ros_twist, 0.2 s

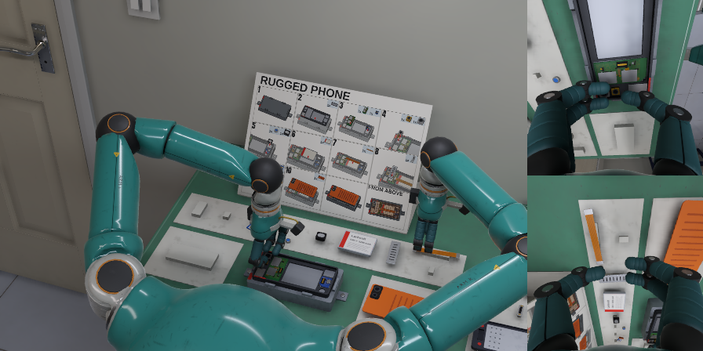R 554 -247 76, -1 1 -100, -100 -3 0, 25, tips 0 -21 130, 12 20 131, -12 21 131. L 418 66 50, 1 0 -100, -99 15 -1, 14, tips 0 16 130, 12 -15 131, -12 -15 131. Base. Camera -754 -376 1331, 72 27 -64, 34 -94 -2

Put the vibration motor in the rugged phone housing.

right_twist: {linear: {x: 0.000, y: 0.000, z: 0.000}, angular: {x: 0.00, y: 0.00, z: 0.00}}
right_gripper: {position: 0.025}
right_thumb: {thumb_x: 0.000, thumb_y: 0.000, thumb_z: 0.000}
right_index: {index_x: 0.000, index_y: 0.000, index_z: 0.000}
right_middle: {middle_x: 0.000, middle_y: 0.000, middle_z: 0.000}
left_twist: {linear: {x: 0.072, y: -0.004, z: 0.021}, angular: {x: 0.00, y: 0.00, z: 0.22}}
left_gripper: {position: 0.017}
left_thumb: {thumb_x: 0.000, thumb_y: 0.007, thumb_z: 0.000}
left_index: {index_x: 0.000, index_y: -0.009, index_z: -0.001}
left_middle: {middle_x: 0.000, middle_y: 0.000, middle_z: 0.000}
cmd_vel: {linear: {x: 0.000, y: 0.000}, angular: {z: 0.00}}
